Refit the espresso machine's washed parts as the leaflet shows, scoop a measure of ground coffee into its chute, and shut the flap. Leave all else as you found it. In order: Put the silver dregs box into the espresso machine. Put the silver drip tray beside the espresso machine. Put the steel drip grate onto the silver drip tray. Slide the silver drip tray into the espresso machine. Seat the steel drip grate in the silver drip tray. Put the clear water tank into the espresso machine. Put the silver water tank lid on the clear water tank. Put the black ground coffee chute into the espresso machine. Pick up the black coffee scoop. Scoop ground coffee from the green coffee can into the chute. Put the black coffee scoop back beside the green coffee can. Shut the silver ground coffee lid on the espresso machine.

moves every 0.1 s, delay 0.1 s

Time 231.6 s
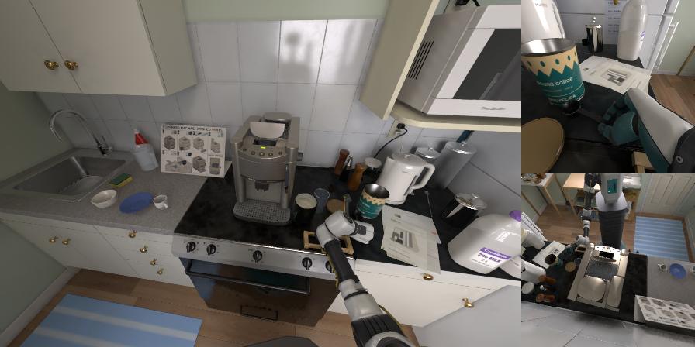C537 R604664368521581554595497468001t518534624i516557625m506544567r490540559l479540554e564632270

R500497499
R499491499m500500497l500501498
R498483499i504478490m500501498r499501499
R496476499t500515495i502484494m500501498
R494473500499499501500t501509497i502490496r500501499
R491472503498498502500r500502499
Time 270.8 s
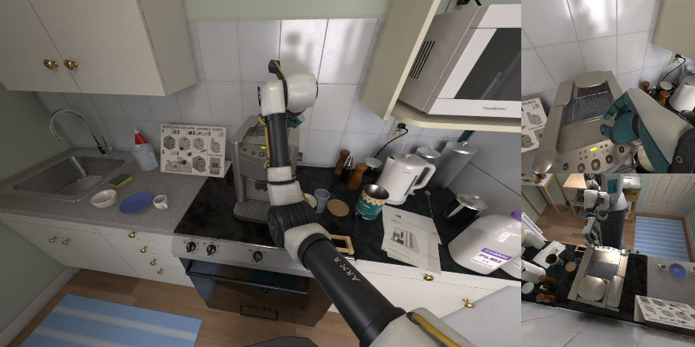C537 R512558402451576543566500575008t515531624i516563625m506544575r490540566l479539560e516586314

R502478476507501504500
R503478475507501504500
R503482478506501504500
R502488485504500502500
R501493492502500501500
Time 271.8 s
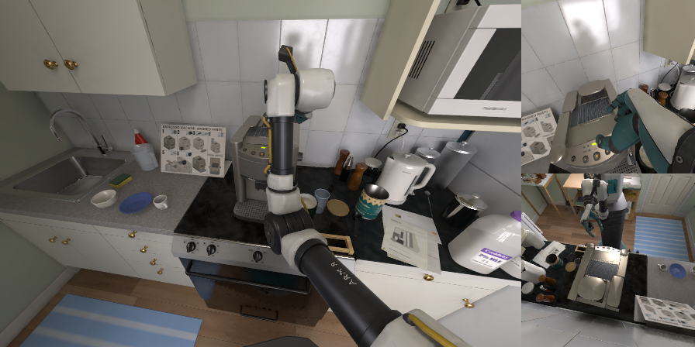C537 R514548392447567552567496574032t515514624i515579625m506544575r490540566l479539560e514589312

hold
hold
hold
hold
hold
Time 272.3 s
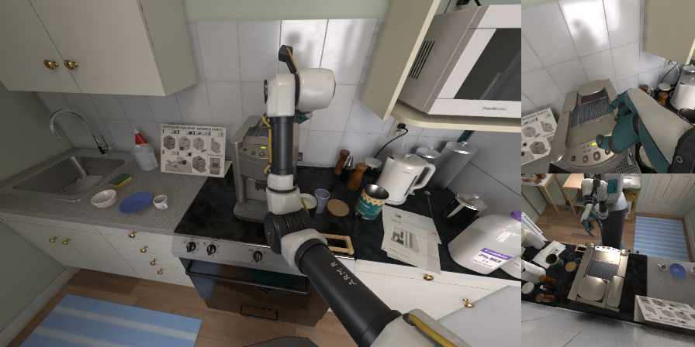C537 R514548392447567552567495574032t515514624i515579625m506544575r490540566l479539560e514589312

done
